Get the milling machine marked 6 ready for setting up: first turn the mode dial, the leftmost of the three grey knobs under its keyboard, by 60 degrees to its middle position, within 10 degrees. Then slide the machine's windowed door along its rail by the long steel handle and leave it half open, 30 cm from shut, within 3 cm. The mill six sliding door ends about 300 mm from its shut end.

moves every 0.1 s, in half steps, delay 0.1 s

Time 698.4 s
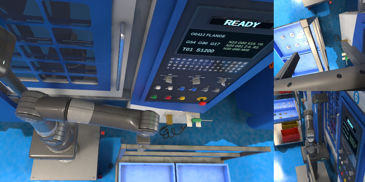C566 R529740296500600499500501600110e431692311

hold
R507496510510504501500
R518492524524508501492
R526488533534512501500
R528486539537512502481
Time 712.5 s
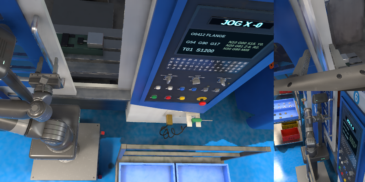C566 R429710371499500600600500501050e335741322

R501500437500500500540e501494458
R500500428500500500540e501494440
R502498427500500500540e501498430
R501498430500500500536e502498438
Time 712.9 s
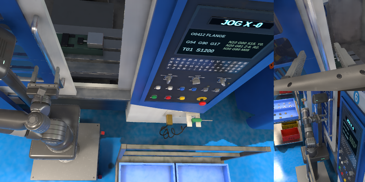C566 R429710358499500600600500501078e335740314

R502500441e503498462
R501500454e502500463
R501500473e502502470
Re501502483
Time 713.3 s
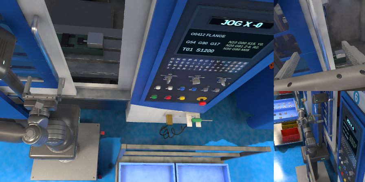C566 R429710347499500600600500501110e335740304

hold
hold
hold
hold
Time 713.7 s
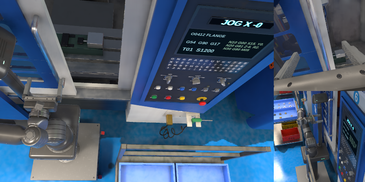C566 R429710346500500600600500500110e335740302

hold
hold
hold
hold
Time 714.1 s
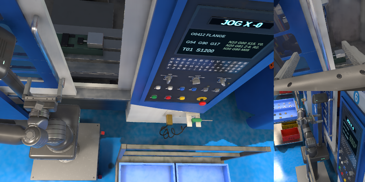C566 R429710346500500600600500500110e335740302

hold
hold
hold
hold
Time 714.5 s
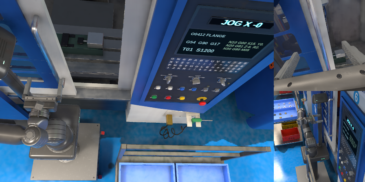C566 R429710346500500600600500500110e335740302

done
